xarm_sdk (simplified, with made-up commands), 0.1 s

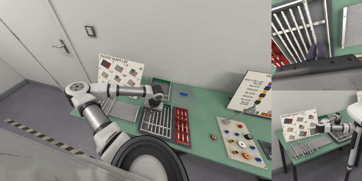R 571 1 859, 0 1 -100, 0 100 1, 9. Base. Head 16 49. Camera 245 22 1447, 64 18 -75, 28 -96 0
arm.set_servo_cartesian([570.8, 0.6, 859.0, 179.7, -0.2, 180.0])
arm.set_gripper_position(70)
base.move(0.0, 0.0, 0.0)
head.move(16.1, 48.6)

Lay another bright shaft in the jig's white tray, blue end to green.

arm.set_servo_cartesian([570.8, 0.6, 854.0, 179.6, -0.2, 179.9])
arm.set_gripper_position(1)
base.move(-0.2, 0.0, 0.0)
